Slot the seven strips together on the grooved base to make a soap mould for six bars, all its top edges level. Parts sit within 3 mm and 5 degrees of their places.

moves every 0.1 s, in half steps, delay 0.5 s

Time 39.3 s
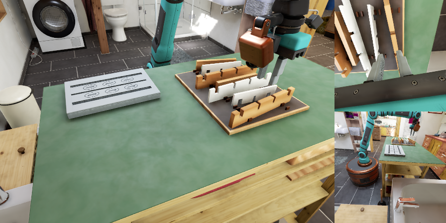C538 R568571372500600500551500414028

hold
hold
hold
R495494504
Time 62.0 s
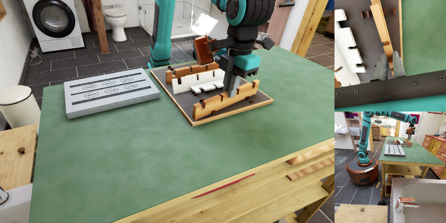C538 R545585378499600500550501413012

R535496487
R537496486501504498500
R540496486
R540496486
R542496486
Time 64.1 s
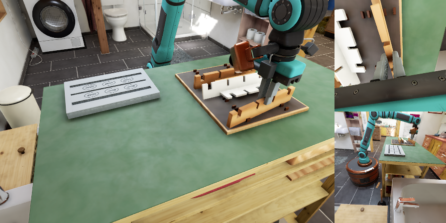C538 R568585369499600500548501412012

hold
hold
R498492504500500500500
hold
hold
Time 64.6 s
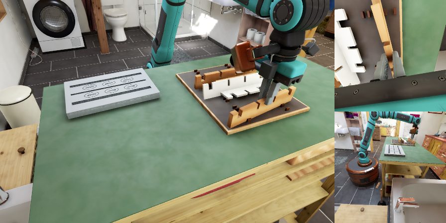C538 R568585369499600501548501412012

E502500
E517499
E545496
E580493
E613490
E636488
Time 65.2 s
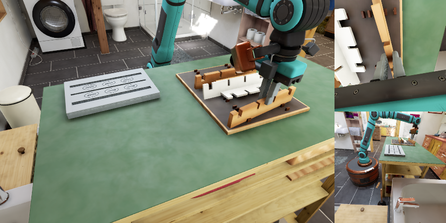C538 R568585369499600501548501413012

E644487
E637487
E614489
E579493
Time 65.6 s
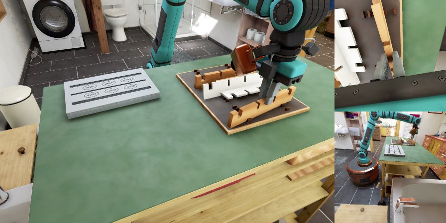C538 R568585369499600501548501413012

hold
hold
hold
hold
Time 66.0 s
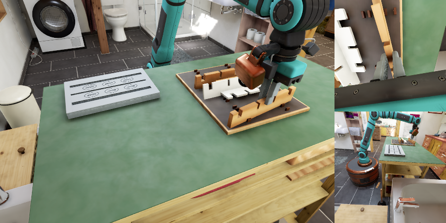C538 R568585369499600501548501413012

hold
hold
hold
hold
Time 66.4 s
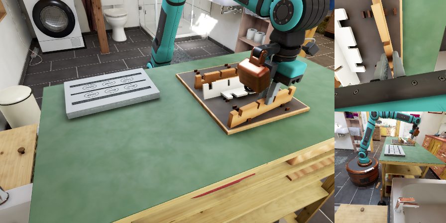C538 R568585369499600501548501413012

R496492503501500498500
R496490503502500497500
R496490503503500495500
R496490503505502496500
R498490503506500494500
R498488503506502494500
R498488503505502491500
R496488503505502491500
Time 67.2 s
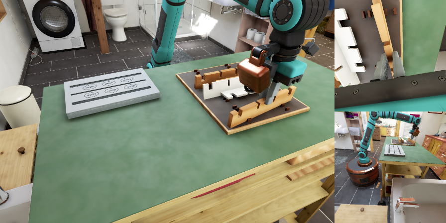C538 R568585369500600501548501413012

hold
R496490503504502493500
R496490503504500493500
R498490504504502493500
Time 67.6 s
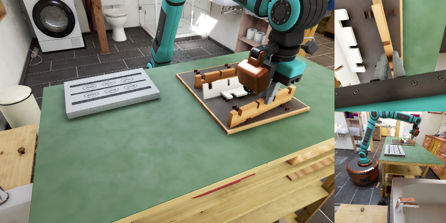C538 R568584369502600503548501413012

hold
hold
hold
R501494503500500504500
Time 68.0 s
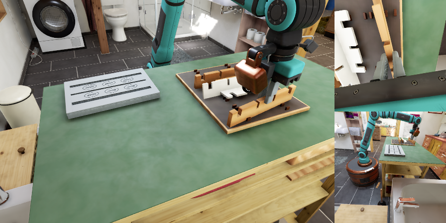C538 R568584369505600504548501412012

R501498503496500507500
R502502501494500511500
R501510503491502513516
R499508502493502512500
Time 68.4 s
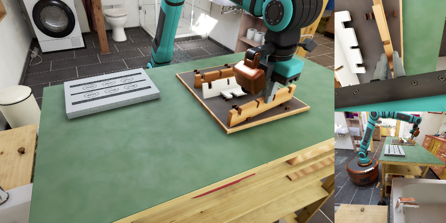C538 R568584369507600505548501412012

R498506504494502511500
R497504501
hold
hold
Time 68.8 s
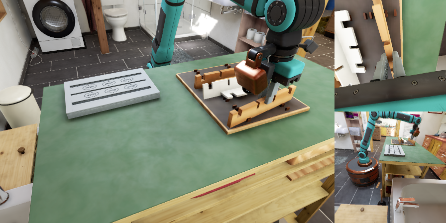C538 R568585369504600503548501412025

hold
R510500507
R522500514
R541504525
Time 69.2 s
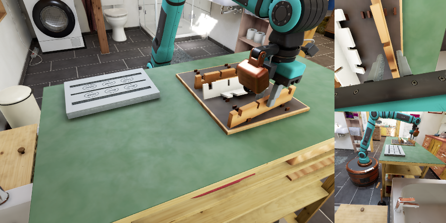C538 R568586369499600501547501412028

R557506533
R567508541
R574510544498498499500
R576510545
R576510545499498497500
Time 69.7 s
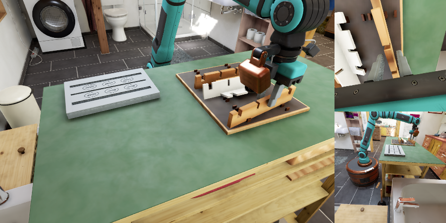C538 R571586371499600500547501412028

R569508540
R557506533
R541504525
R527502517
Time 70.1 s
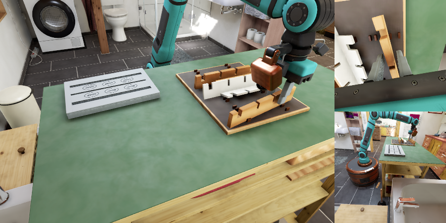C538 R581588376499600500548500412028

hold
hold
hold
hold
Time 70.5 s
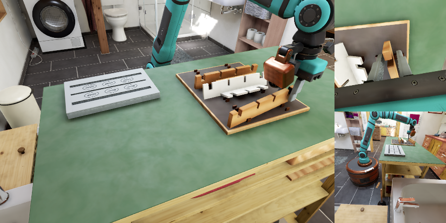C538 R591590382500600500548500412028

R499496502500500500472
hold
hold
hold
